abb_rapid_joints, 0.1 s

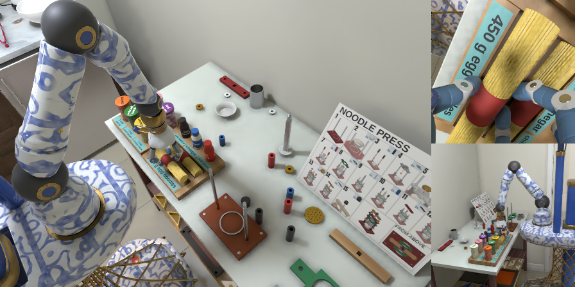R joints 0 32 14 134 -28 16 38, 380 67 59, 1 -1 -100, 100 1 1, 31, tips 0 -35 147, 16 9 144, -15 8 144. Torso joints 565. Base. Camera 167 -579 878, 34 54 -77, 77 -63 -10
MoveAbsJ [0.0,32.2,13.5,133.6,-28.1,16.4,38.2], vmax, fine, tool0;
g_MoveTo 31.2;
Set_thumb [0.0,-34.6,146.5];
Set_index [16.2,9.2,144.3];
Set_middle [-15.4,8.4,144.3];
Set_torso [564.9];
Set_base [0.0,0.0,0.0];

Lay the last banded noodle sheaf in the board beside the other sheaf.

MoveAbsJ [-1.3,33.0,12.6,133.1,-28.4,16.4,39.0], vmax, fine, tool0;
g_MoveTo 15.8;
Set_thumb [0.0,-16.4,139.6];
Set_index [14.9,0.5,142.2];
Set_middle [-9.4,-5.2,138.3];
Set_base [0.0,0.1,0.0];
